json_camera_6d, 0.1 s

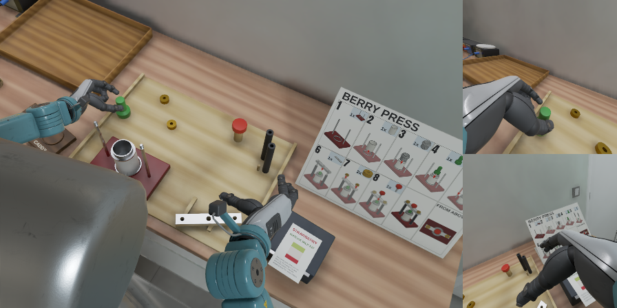R 43 67 779, -31 -35 89, 94 -23 24, 96, tips 15 -12 123, 21 106 124, 4 106 125. L -308 -147 1103, 69 12 71, 34 81 -47, 25, tips 15 -19 124, 15 -74 125, 6 -43 74. Camera 960, 5 -51 -86
{"right": {"position": [0.043, 0.067, 0.779], "rotation": [-0.122, -0.909, -0.399, 0.944, -0.231, 0.236], "gripper": 0.096, "thumb": [0.015, -0.012, 0.123], "index": [0.021, 0.106, 0.124], "middle": [0.004, 0.106, 0.125]}, "left": {"position": [-0.308, -0.147, 1.103], "rotation": [0.636, -0.567, -0.524, 0.337, 0.815, -0.472], "gripper": 0.025, "thumb": [0.015, -0.019, 0.124], "index": [0.015, -0.074, 0.125], "middle": [0.006, -0.043, 0.074]}}

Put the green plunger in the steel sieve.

{"right": {"position": [0.043, 0.067, 0.779], "rotation": [-0.122, -0.909, -0.399, 0.944, -0.231, 0.236], "gripper": 0.096, "thumb": [0.015, -0.012, 0.123], "index": [0.021, 0.106, 0.124], "middle": [0.004, 0.106, 0.125]}, "left": {"position": [-0.304, -0.146, 1.105], "rotation": [0.636, -0.567, -0.524, 0.337, 0.815, -0.472], "gripper": 0.025, "thumb": [0.014, -0.019, 0.124], "index": [0.015, -0.074, 0.125], "middle": [0.006, -0.043, 0.075]}}
